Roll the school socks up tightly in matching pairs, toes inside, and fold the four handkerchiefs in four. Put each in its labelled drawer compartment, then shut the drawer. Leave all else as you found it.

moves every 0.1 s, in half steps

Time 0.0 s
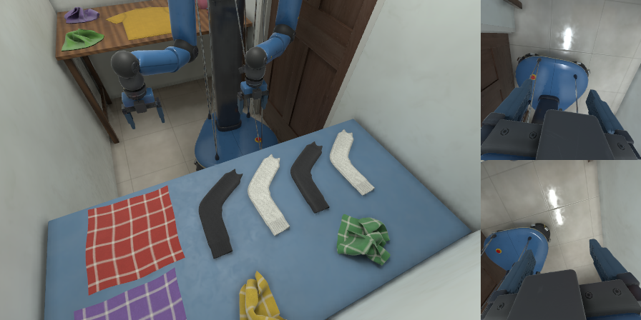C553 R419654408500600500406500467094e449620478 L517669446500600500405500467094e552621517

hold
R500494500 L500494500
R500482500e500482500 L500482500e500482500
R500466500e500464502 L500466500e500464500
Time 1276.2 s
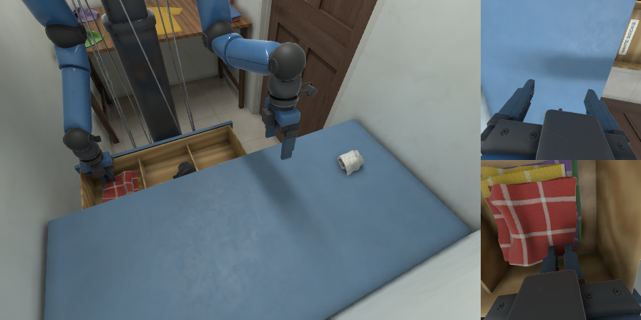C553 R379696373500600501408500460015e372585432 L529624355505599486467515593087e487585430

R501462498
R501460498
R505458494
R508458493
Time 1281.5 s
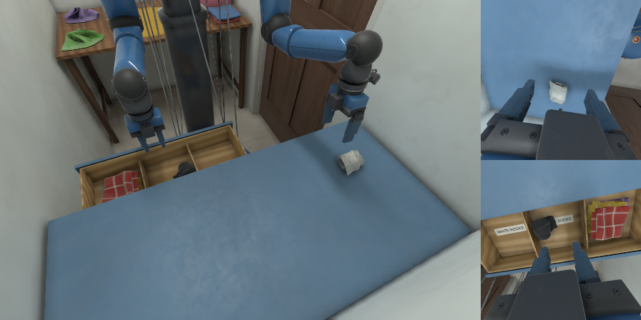C553 R436645372500600500409500460040e413585449 L574624371505599486467515593087e532585446

hold
hold
hold
hold
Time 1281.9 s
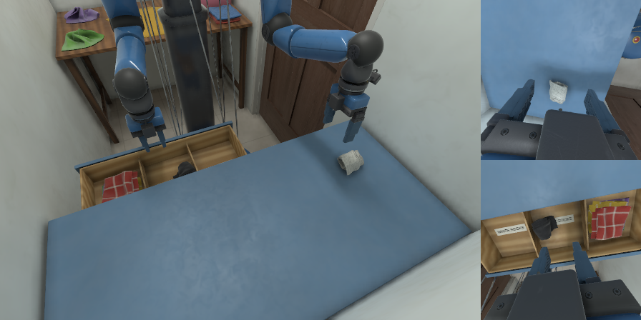C553 R436645372500600500409500460040e413585449 L575624371505599486467515593087e532585446

R500502500 L500502500
R502512501e500514500 L502514501e500514500
R502530501e500532500 L502530501e500532500
R500544500e500542500 L500544500e500542500
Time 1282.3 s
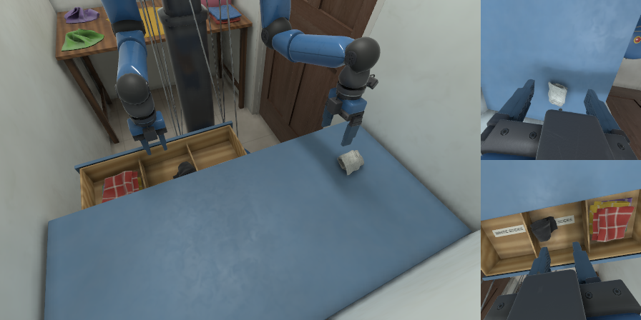C553 R436650372500600500409500460040e413588449 L575629371505599486467515593087e532588446

R500550500e500542500 L500550500e499542502
R498548499e500540500 L498548499e499542502
R500542500e500540500 L500542500e500540500
R500532500e500540500 L500532500e501540498
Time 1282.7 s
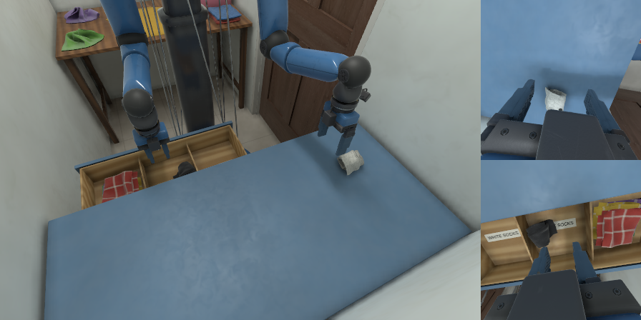C553 R436660372500600500409500460040e413597449 L575638371505599486467514593087e532597446

R499516502e499532502 L500516500e501530498
hold
R500500500
L499500502
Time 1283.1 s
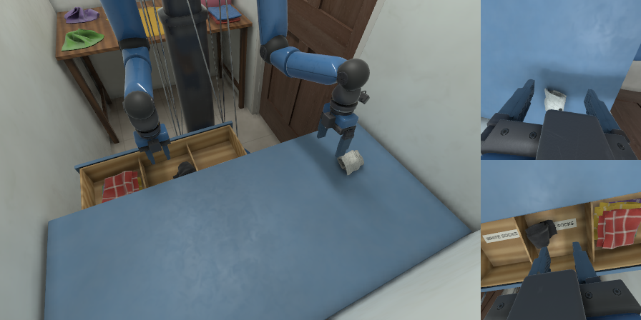C553 R436662372500600500409500460040e413601449 L575640371505599486467515593087e532601446

hold
hold
L508502501
L515506505502500501500
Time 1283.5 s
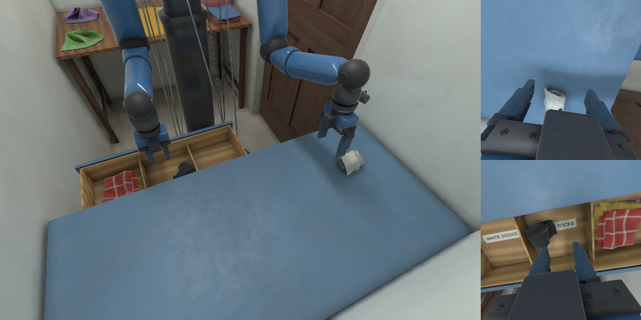C553 R436662372500600500409500460040e413601449 L576640371505599487467514593087e532601446

L525510507
L533514509504500502500
L541516512505500502500
L545516512504500502500
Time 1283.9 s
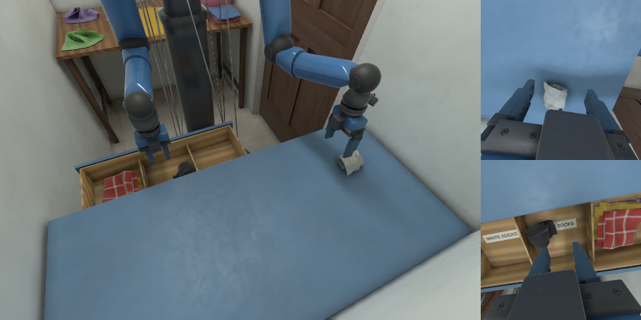C553 R436662372500600500409500460040e413601449 L582643373504599489467511594087e536600444

L549518513504500502500
L551518512506500501500
L549518513506500501500
L547518513504500502500
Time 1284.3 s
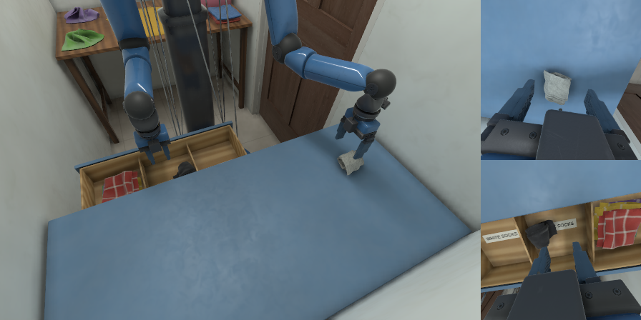C553 R436662372500600500409500460040e413601449 L595648376502600494467507594087e541598441

L545518512504502502500
L543516511504502500500
L534512511504500500500
L524508506
